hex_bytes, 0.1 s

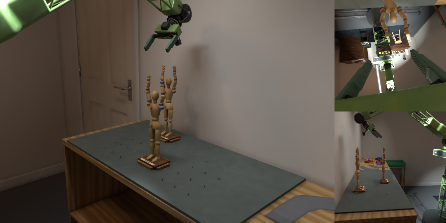R -44 124 1441, -43 61 -67, 84 0 -54, 104. Base. Camera 1487, 0 28 96, 100 -1 0

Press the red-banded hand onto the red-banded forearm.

done
